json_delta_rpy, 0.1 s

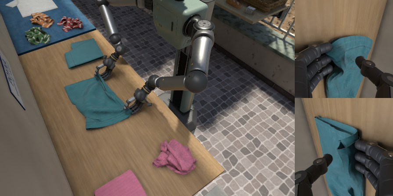R 559 -186 886, 80 1 -60, -60 1 -80, 40, tips 0 -30 145, 23 28 147, 0 28 146, -23 28 147. L 538 187 886, 81 -1 -59, 59 0 81, 42, tips 0 30 145, 23 -30 147, 0 -29 147, -23 -28 147. Base. Camera 856 879 1898, -35 -53 -77, -83 56 -1

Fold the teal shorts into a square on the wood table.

{"right": {"position": {"x": 1.5, "y": -1.2, "z": 0.3}, "rotation": {"roll": -0.3, "pitch": 1.7, "yaw": 0.0}}, "left": {"position": {"x": 2.3, "y": 2.2, "z": 0.5}, "rotation": {"roll": 0.2, "pitch": 1.8, "yaw": 0.0}, "grip": 0.32, "middle": {"middle_x": 0.0, "middle_y": 0.9, "middle_z": 0.3}}}
